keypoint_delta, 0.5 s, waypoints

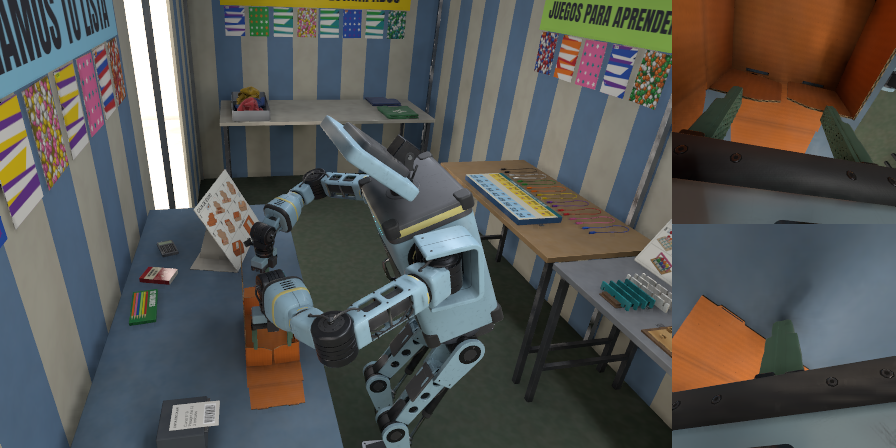R -229 1026 1503, 0 100 5, 40 -5 92, 0. L -150 956 1078, -1 100 0, 98 1 20, 87. Base. Camera 1041, 2 46 89, 100 -4 0

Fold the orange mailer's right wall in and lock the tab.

R501506490500500500500500500 L500513499493501500502500501
